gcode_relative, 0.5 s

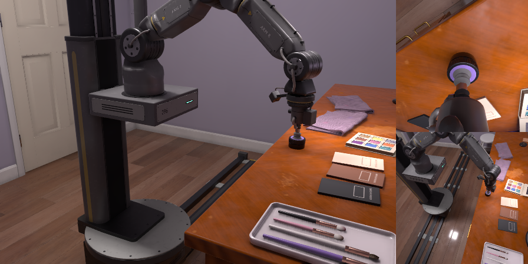R 632 -95 16, 2 -1 -100, 27 96 0, 0. Camera 822 -975 327, -46 83 -32, 87 49 1

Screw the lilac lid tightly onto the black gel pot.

G91 G1 X0.4 Y1.0 Z-0.5 A-0.1 B0.2 C-53.8 S0.0
